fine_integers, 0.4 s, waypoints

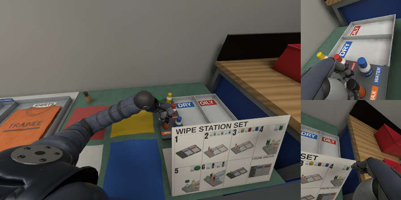R 390 -290 332, 0 0 -100, 100 0 0, 96, tips 15 -12 123, 21 106 124, 4 106 125, -13 107 122, -28 104 102. L 466 92 98, -6 -20 -98, -97 26 0, 18, tips 15 -30 124, 24 -64 125, 7 -63 125, -10 -43 56, -22 -42 51. Base. Head 24 44. Camera 125 33 566, 66 29 -69, 41 -91 0
39000,-28974,33220,-22216,-22208,5,9600,1494,-1204,12306,2112,10565,12424,395,10633,12532,-1255,10668,12163,-2816,10435,10223,46603,9237,9812,18044,-23545,1866,1813,1549,-3022,12446,2367,-6351,12513,676,-6319,12522,-982,-4279,5579,-2167,-4161,5127,0,0,0,4187,7665

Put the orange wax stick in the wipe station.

39019,-28974,33213,-22216,-22210,5,9600,1492,-1200,12307,2112,10562,12425,393,10631,12533,-1256,10666,12164,-2816,10434,10224,46615,9219,8718,18040,-23546,1859,337,1644,-4704,11951,2242,-5584,12297,629,-5429,12137,-974,-4217,5610,-2127,-4163,5135,-3,6,0,4170,7669
